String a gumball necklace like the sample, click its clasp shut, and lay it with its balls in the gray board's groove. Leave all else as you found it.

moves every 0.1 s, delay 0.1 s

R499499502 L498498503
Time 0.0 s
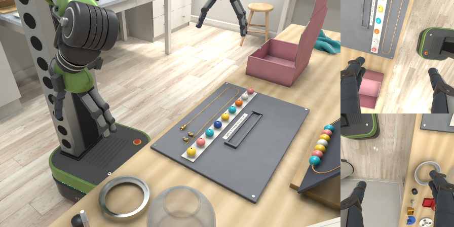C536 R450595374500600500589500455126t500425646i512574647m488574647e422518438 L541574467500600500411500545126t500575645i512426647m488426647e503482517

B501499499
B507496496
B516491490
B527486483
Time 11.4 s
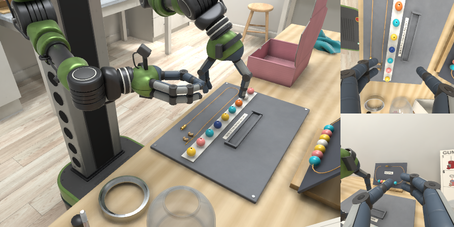C536 R514578378595500470470500405014t500484646i512515647m488515647e406559447 L535596406508599494584490447079t500549646i512453647m488453647e488554499

R500526501e500528499 L500526501e500528500
R500527501e500528499 L500527501e500528500
R500526501e500528499 L500526501e500528500
R500527501e500528500 L500527501e500528500
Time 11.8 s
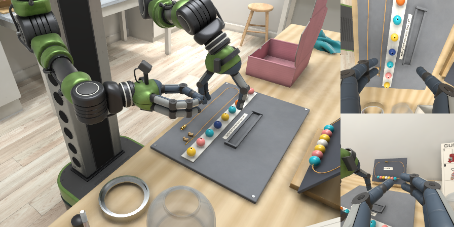C536 R514587378595500470470500405014t500484646i512515647m488515647e406568447 L535605406508599494584490447079t500549646i512453647m488453647e488563499

R500524501e500528500 L500524501e500528500
R499520501e500527501 L499520501e501527499
R499513501e500520501 L499513501e500519499
hold
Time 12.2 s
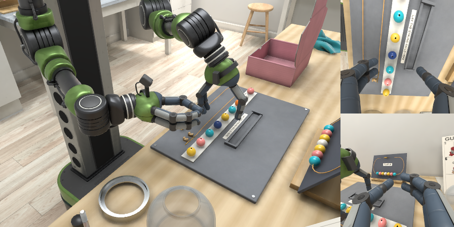C536 R514595378595500470470500405014t500484646i512515647m488515647e406577447 L535613406508599494584490447079t500549646i512453647m488453647e488573499

hold
hold
L495509496499502499500
L491517492498503498500
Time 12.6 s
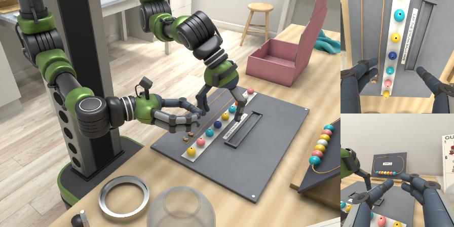C536 R514596378595500470470500405014t500484646i512515647m488515647e406580447 L535614406508599494584490447079t500549646i512453647m488453647e488575499

R500500501 L490524490498504497500
L491524491498503497500
L495520495499502498500
L497516498
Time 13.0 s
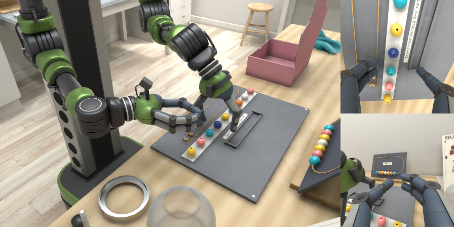C536 R514596378595500470470500405014t500484646i512515647m488515647e406580447 L533621402511599492582486444079t500549646i512453647m488453647e487575499

L499509501
hold
hold
hold
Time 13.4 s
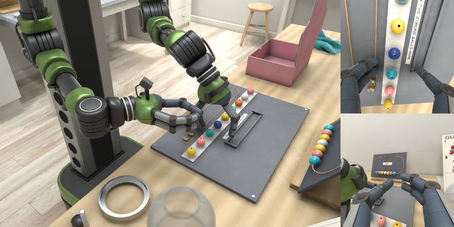C536 R514596378595500470470500405014t500484646i512515647m488515647e406580447 L532624402511599492581486443079t500549646i512453647m488453647e486575499

hold
L499500501
L499502500
L499503500
L500503501
L500503501
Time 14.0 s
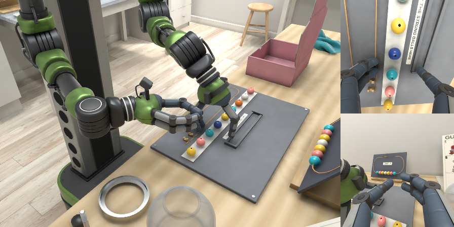C536 R514596378595500470470500405014t500484646i512515647m488515647e406580447 L532625402511599492581486443079t500549646i512453647m488453647e486575499

L500503501
L500503501
L500499501
Li500499500m500499500
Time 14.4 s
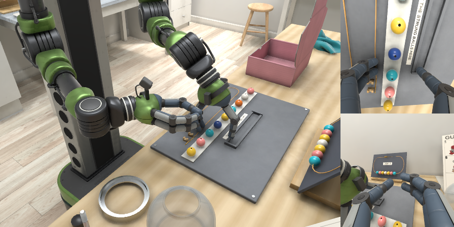C536 R514596378595500470470500405014t500484646i512515647m488515647e406580447 L532625402511599492581486443079t500549646i512453647m488453647e486575499

hold
hold
hold
hold
L500500504
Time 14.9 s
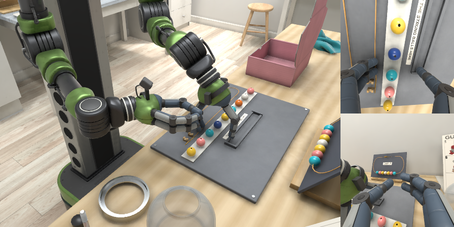C536 R514596378595500470470500405014t500484646i512515647m488515647e406580447 L532625402511599492581486443080t500549646i512452647m488452647e486575499

L502500509
L504500514
L506500518
L507501520
